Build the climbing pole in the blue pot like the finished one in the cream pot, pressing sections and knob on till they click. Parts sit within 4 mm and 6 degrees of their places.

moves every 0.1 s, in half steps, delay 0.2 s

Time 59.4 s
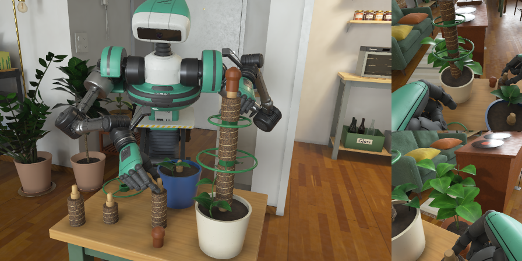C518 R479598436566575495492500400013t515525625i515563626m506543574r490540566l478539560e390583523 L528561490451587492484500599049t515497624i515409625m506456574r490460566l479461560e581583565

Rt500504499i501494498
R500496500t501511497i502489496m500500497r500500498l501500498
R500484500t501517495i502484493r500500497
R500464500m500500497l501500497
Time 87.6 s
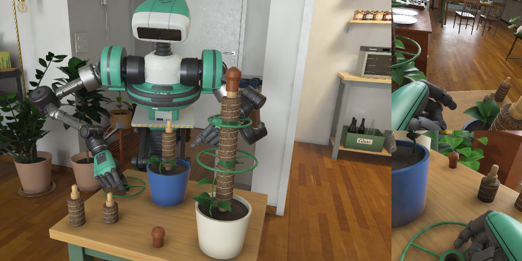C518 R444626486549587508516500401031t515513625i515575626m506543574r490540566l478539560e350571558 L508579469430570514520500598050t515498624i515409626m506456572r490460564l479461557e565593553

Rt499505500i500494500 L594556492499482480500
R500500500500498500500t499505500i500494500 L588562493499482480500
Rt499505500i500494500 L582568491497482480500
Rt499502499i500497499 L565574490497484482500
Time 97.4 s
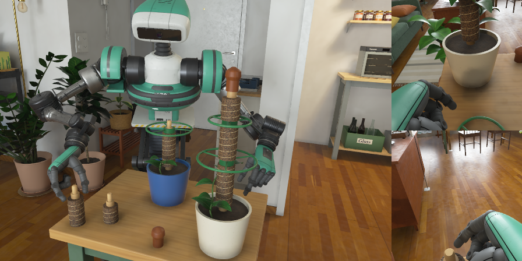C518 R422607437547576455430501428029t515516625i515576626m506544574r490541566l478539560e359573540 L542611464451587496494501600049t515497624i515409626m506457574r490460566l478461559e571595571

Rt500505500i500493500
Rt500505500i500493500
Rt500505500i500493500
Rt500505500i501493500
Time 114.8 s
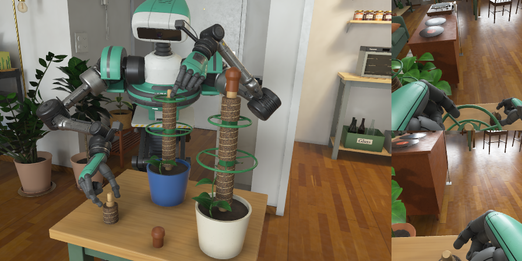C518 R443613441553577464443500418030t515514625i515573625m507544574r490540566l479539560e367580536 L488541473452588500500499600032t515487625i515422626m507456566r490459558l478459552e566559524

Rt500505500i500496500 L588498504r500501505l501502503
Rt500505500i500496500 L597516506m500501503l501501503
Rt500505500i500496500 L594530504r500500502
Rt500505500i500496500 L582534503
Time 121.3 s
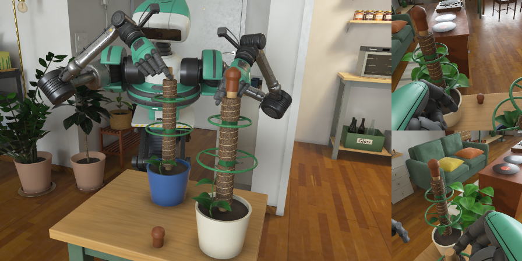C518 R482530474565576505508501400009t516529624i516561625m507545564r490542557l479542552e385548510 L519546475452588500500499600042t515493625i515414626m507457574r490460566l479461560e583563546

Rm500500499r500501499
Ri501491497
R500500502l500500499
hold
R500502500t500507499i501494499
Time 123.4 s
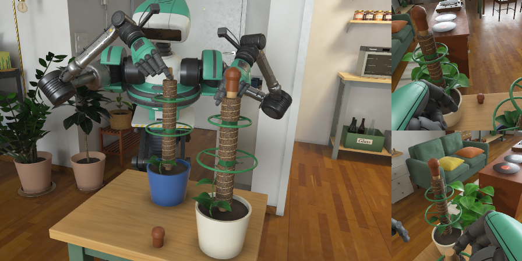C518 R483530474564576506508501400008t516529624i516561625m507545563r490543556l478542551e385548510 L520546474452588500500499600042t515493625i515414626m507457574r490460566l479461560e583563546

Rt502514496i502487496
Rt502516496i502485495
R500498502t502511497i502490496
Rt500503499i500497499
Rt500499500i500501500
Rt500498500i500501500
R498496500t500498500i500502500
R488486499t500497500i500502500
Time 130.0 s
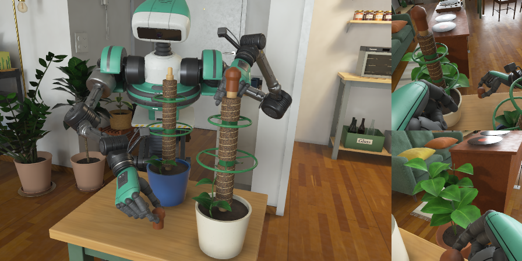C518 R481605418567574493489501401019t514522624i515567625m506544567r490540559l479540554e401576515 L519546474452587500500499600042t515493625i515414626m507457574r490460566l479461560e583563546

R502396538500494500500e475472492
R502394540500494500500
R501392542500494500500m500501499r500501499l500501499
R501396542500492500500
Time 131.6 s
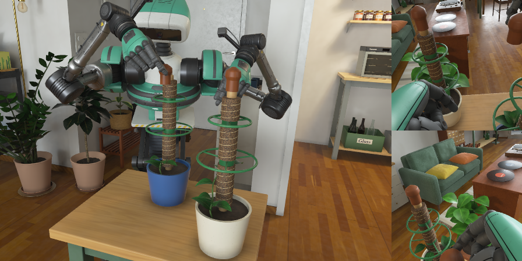C518 R481521452567574502504500400019t515522624i515567625m506545563r490542556l478542551e394545507 L519546474452588500500499600042t515493625i515414626m507457574r490460566l479461560e583563546

R503464574e492478502
R502492564500498500500
R499518544
R500530524
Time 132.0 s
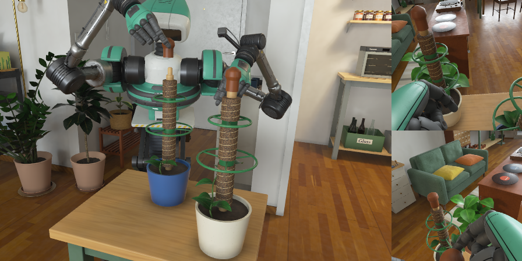C518 R482507467567574505507500400019t515522624i515567625m506545563r490542556l478542551e394537506 L520546474452587500500499600042t515493625i515414626m507457574r490460566l479461560e583563546

R500522508
hold
R500500500
hold
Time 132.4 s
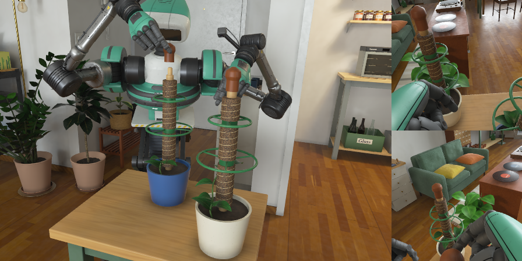C518 R482512473567574505507500400019t515522624i515567625m506545563r490542556l478542551e392540507 L519546474452588501500499600042t515493625i515414626m507457574r490460566l479461560e583563546

hold
R500502502
R502506504502500500500
R502508504
R502510504
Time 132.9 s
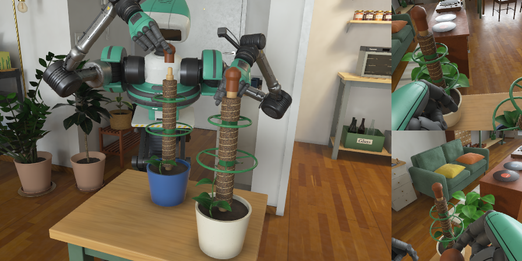C518 R482512474567574505507500400019t515522624i515567625m506545563r490542556l478542551e392541507 L519546474452588500500499600042t515493625i515414626m507457574r490460566l479461560e583563546

R500510502
R500510502
R500510502
R500510500
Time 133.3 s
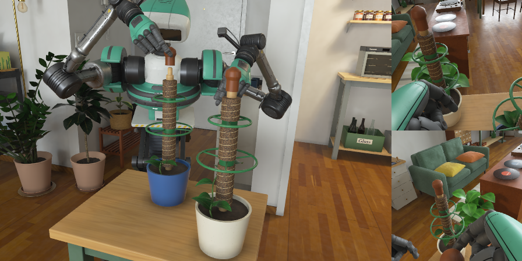C518 R482514474567574506507501400019t515522624i515567625m506545563r490542556l478542551e391542507 L519546474452588500500499600042t515493625i515414626m507457574r490460566l479461560e583563546

R500510500
R500510500
R500510500
R500510500
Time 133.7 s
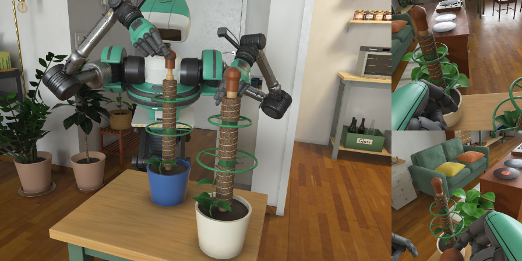C518 R482516474567574506507501400019t515522624i515567625m506545563r490542556l478542551e391544508 L519546474452588500500499600042t515493625i515414626m507457574r490460566l479461560e583563546

R500510502
R500510502
R498510500
R498510500
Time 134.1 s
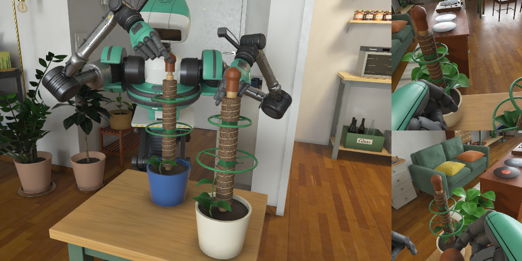C518 R482518474567574506507501400019t515522624i515567625m506545563r490542556l478542551e390545508 L519546474452588500500499600042t515493625i515414626m507457574r490460566l479461560e583563546

R500506500
hold
hold
Rt501506499i501494499
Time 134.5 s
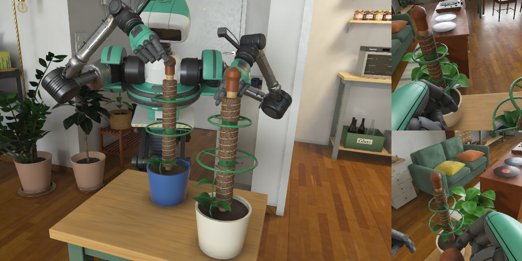C518 R482520474567574506507501400019t515522624i515567625m506545563r490542556l478542551e389547508 L519546474452588500500499600042t515493625i515414626m507457574r490460566l479461560e583563546

Rt499500500i500499500
Rt500499500i500501500
R500498500t500498500i500502500
R500486500t500498500i500502500
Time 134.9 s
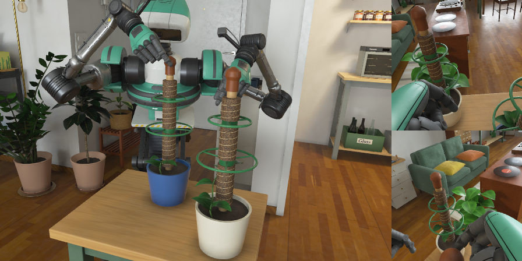C518 R482520474567574506507501400020t516521624i515567625m506545563r490542556l478542551e389546508 L519546474452588500500499600042t515493625i515414626m507457574r490460566l479461560e583563546

R500474502t500497500i500503500
R500468502t500496500i500507500m500499504r500500503l501498502
R500472502t500498500m500499506r500499504l500499502
R500482502r500498508l501498505
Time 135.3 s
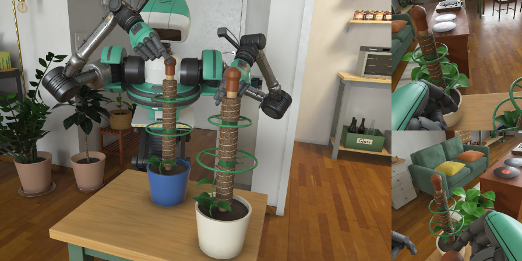C518 R482518474567574506507501400024t516519624i515570626m506545563r490542556l478542551e390545508 L519546474452588500500499600042t515493625i515414626m507457574r490460566l479461560e583563546

R500492500m500500506l500499503
Rm500500506l501498504
Rr500500502l501499503
Rt499503500i500497500r500500502l500500504
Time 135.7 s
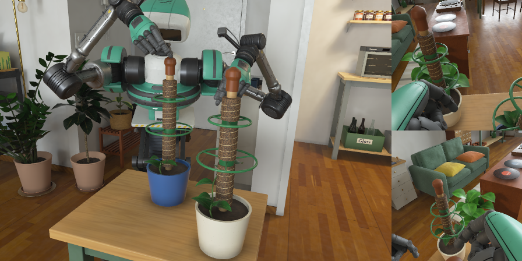C518 R482514474567574506507501400028t516517624i515576626m506544569r490540563l479540555e392542507 L519546474452588500500499600042t515493625i515414626m507457574r490460566l479461560e583563546

Rt500509500i500491500l500500503
Rt500512500i500488500
Rt500511500i500487500
Rt500509500i500494500
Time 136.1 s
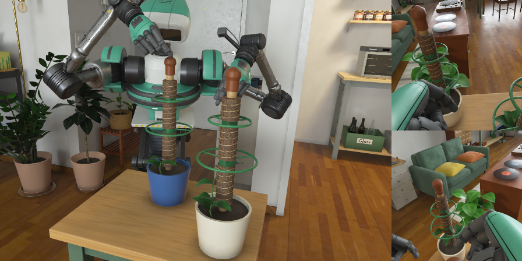C518 R482514474567574506507501400024t515520624i515573626m506544574r490540566l479539559e392542507 L519546474452588500500499600042t515493625i515414626m507457574r490460566l479461560e583563546

R498504500t499503500i500496500
R500508500t499503500i500498500
R500514500500500502500t500502499i501494499
R502516498t501509497i502489496m500500498r500501498l500501498
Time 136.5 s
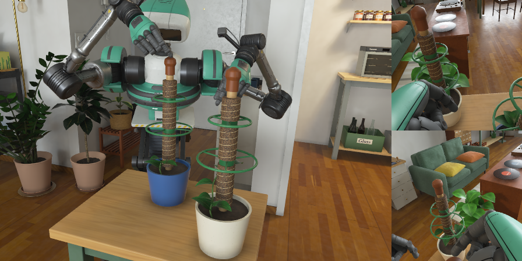C518 R482514474567574506507501400007t515531624i515563626m506544574r490540566l479539560e391542507 L519546474452588500500499600042t515493625i515414626m507457574r490460566l479461560e583563546

R502520498502500502500t500501500i500500499m500500501r499500500l500501500
R504524498504500504500t498502500i499501500
R504522498t498503499i500496499m500500501r500500501l500500501
Rt498506498i501492498m500500498r500500499l500500499
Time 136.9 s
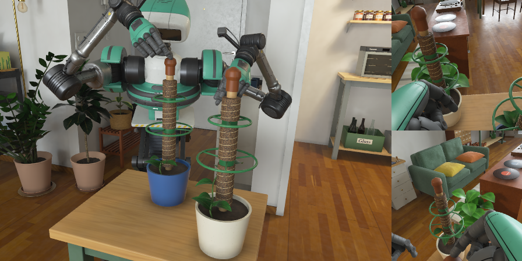C518 R482516474567574506507501400006t517531624i516560625m506544573r490541565l479539559e391544507 L519546475452588500500499600042t515493625i515414626m507457574r490460566l479461560e583563546

R504512498502500502500m500500497r500500497l501500498
R502502500500500500500m500500497
R502492502m500500498r500501498l501500498
R502484502
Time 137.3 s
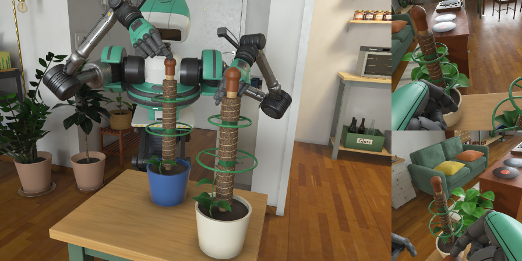C518 R482516474567574506507502400006t518531624i517560625m506544572r490540564l479540558e391544507 L519546475452588500500499600042t515493625i515414626m507457574r490460566l479461560e583563546

R500486502l500500499
Rm500500499r500500499
R498498502t500502500m500500498l500500499
Rt499495502i498508502m500499504r500499503l500499503
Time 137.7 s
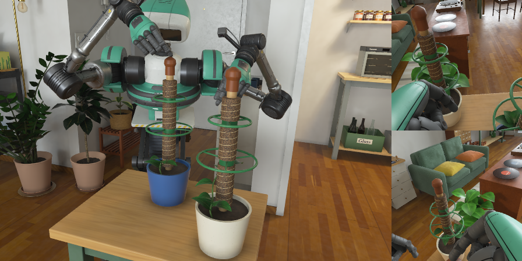C518 R482514474567574506507502400000t516537622i517553623m506544571r490541563l479540557e392542507 L520546474452588500500499600042t515493625i515414626m507457574r490460566l479461560e583563546

Rt499495502m500500502r500500502l500500502
Rm500500502r500500502l500500502
Rt500497501i500504501m500500501r500500502l500500501
R500488500t500493500i499508500
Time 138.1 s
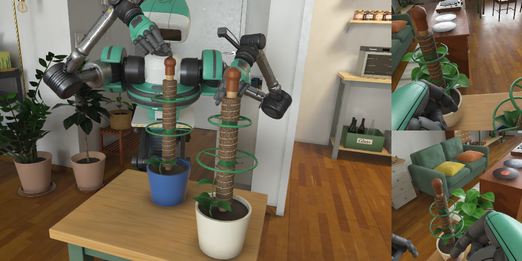C518 R482514474567574506507502400003t515533624i516560625m506544573r490540565l478539558e392542507 L519546474452588500500499600042t515493625i515414626m507457574r490460566l479461560e583563546

R500474500t500488500i499513500r500500501
R492462500t500483500i499517500m500500501
R478458501t500482500i500518500
R452466499t500485500i500514500
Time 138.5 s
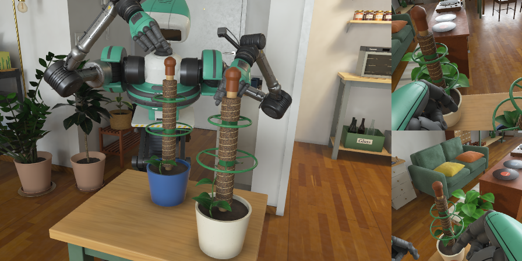C518 R482511474567574506507502400017t515525624i515570625m506543574r490540566l478539559e393540507 L519546474452588500500499600042t515493625i515414626m507457574r490460566l479461560e583563546

R426480497
R408502496
R400520498
R404534498
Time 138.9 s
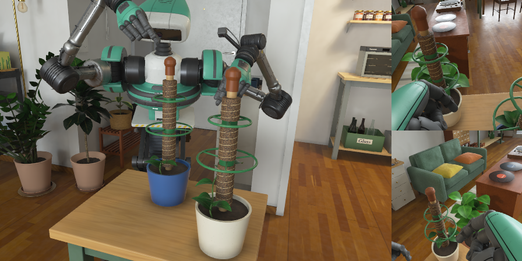C518 R471505474567574506507501400042t515508624i515586625m506544574r490540566l478539559e389538508 L520546474452587500500499600042t515493625i515414626m507457574r490460566l479461560e583563546

R414538499
R434532498
R452522499
R474512500
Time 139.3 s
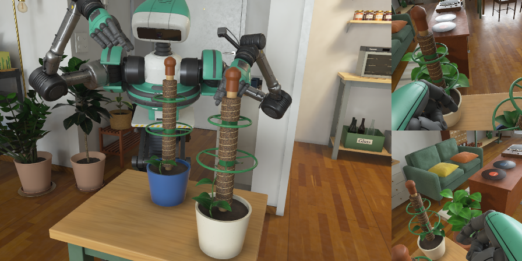C518 R452512473567574506507501400043t515507624i515586625m506544574r490540566l478539559e376546514 L519546474452587500500499600042t515493625i515414626m507457574r490460566l479461560e583563546

hold
R498500500
hold
hold
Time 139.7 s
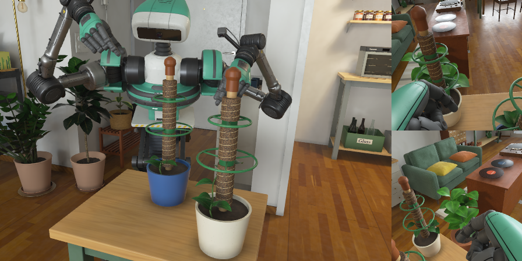C518 R447514473567574506507501400043t515507624i515586625m506544574r490540566l478539559e371549518 L519546474452588500500499600042t515493625i515414626m507457574r490460566l479461560e583563546

hold
hold
hold
hold
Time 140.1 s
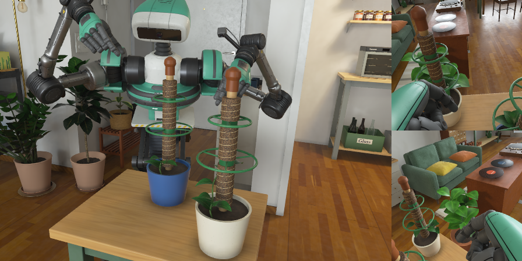C518 R447514473567574506507502400043t515507624i515586625m506544574r490540566l478539559e371549518 L519546474452588500500499600042t515493625i515414626m507457574r490460566l479461560e583563546

hold
hold
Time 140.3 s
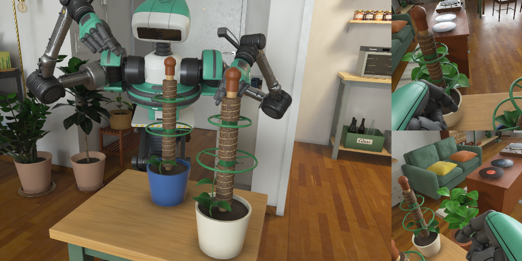C518 R447514473567574506507502400043t515507624i515586625m506544574r490540566l478539559e371549518 L519546474452588500500499600042t515493625i515414626m507457574r490460566l479461560e583563546

hold
hold
hold
hold
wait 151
done
